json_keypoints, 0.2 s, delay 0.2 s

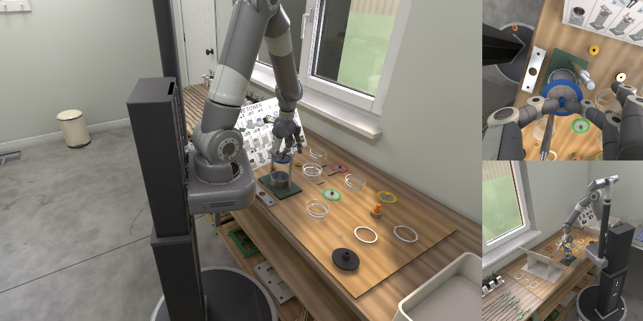R 337 250 165, -2 0 -100, 75 67 -1, 7, tips 0 -18 158, 30 94 176, 0 13 160, -30 95 176. Base. Camera 26 -730 780, 12 84 -53, 99 -14 0
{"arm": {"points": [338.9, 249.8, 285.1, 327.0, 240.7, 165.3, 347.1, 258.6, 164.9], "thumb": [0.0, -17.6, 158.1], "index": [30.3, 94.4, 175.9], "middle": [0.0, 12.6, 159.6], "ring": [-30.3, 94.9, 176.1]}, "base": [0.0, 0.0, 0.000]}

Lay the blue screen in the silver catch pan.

{"arm": {"points": [337.2, 249.9, 208.9, 328.8, 243.5, 89.0, 343.7, 256.8, 88.9], "thumb": [0.0, -12.3, 155.2], "index": [30.3, 95.2, 175.9], "middle": [0.0, 3.8, 155.0], "ring": [-30.3, 94.4, 176.3]}}
